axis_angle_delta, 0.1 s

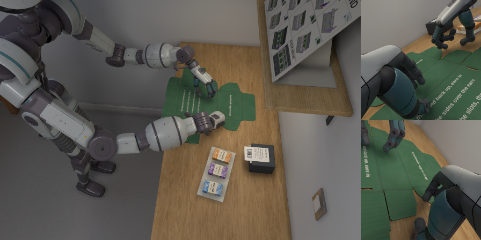R 834 105 873, 5 9 -99, 50 86 11, 24, tips 24 27 134, 25 89 135, 8 54 93. L 730 297 890, 19 -26 -95, -93 25 -26, 35, tips 22 -31 153, 30 -86 155, 6 -87 154. Base. Camera 916 -831 2220, -16 56 -81, 96 28 0

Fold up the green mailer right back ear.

right position: 0.1 0.0 -0.1; rotation: -0.30 0.95 0.07 0.1; gripper: 2.4; thumb: 0.0 0.0 0.0; index: 0.0 0.0 -0.1; middle: 0.0 0.0 0.0
left position: 0.1 -0.1 -0.9; rotation: -0.88 -0.47 -0.06 0.3; gripper: 4.0; thumb: -0.1 0.5 0.1; index: 0.0 0.0 0.0; middle: 0.0 0.1 0.0
base: 0.0 0.0 0.0
